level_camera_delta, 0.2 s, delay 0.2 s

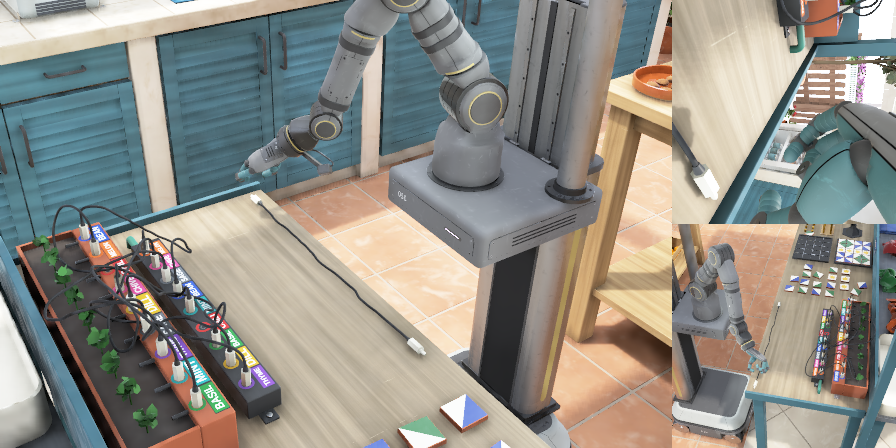R -168 773 1368, -33 78 53, -87 -4 -49, 17, tips 14 18 91, 14 58 91, 5 37 62. Base. Camera 841, 0 54 84, 100 0 0

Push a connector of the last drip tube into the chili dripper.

R503523508514495502491t501508498i502491497m500500498 B500500500
